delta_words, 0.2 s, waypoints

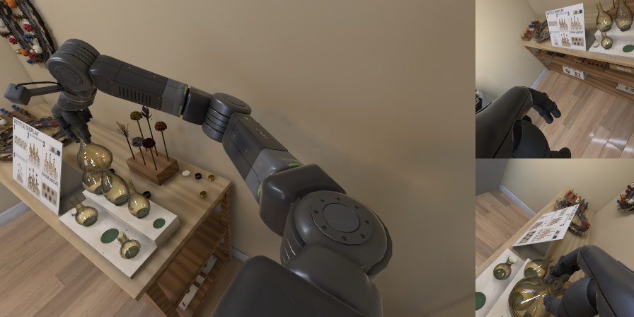R -412 294 438, -3 100 1, -90 -4 44, 13, tips 14 34 123, 23 62 125, 5 62 124, -10 43 55, -22 42 51. L -556 262 -157, 0 100 0, 57 0 -82, 44, tips 15 -17 124, 24 -77 125, 6 -76 125, -10 -40 66, -21 -39 59. Base. Head -57 40. Camera 1485, 0 64 77, 100 0 0

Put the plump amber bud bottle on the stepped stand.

R left 22 down 13 near 33 ccw 10 close 13t502525490i498486495m500486493r500500501l501499501 L right 0 close 1t500500500m500500500r500500499l500500500 B500500500
